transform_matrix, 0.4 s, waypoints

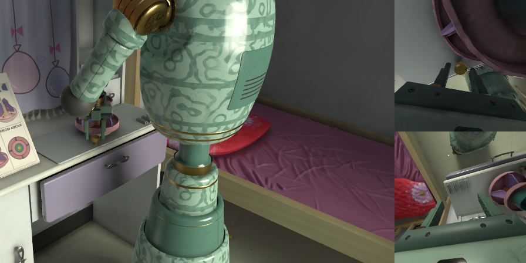R 354 -212 212, 0 -1 -100, 6 100 -1, 80. L 372 72 41, -1 0 -100, -62 -78 1, 44. Base. Camera -647 1036 752, 48 -77 -43, -82 -57 11
right matrix: -0.998 0.061 -0.002 0.354 0.061 0.998 -0.007 -0.212 0.002 -0.007 -1.000 0.212; gripper: 0.080
left matrix: 0.782 -0.623 -0.010 0.372 -0.623 -0.782 -0.002 0.072 -0.006 0.008 -1.000 0.041; gripper: 0.044
base: 0.000 0.000 0.000

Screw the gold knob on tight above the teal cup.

left matrix: 0.787 -0.617 0.000 0.372 -0.617 -0.787 -0.007 0.071 0.005 0.005 -1.000 0.032; gripper: 0.004
